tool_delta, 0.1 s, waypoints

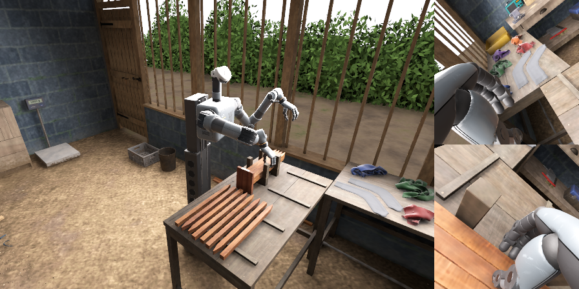R 362 893 1515, -12 99 10, 77 16 -62, 26, tips 17 27 123, 26 70 124, 6 69 124, -14 68 121. L 553 646 1761, 15 98 -12, -77 20 60, 32, tips 17 -23 123, 26 -71 125, 6 -71 124, -15 -72 121. Base. Camera 1815, 0 44 90, 100 0 0

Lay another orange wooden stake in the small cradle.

R501499504518500500504t500496500i500501500m500501500r500502500 L500500500500500500501t500500500i500500500m500500500r500500500 B500500500
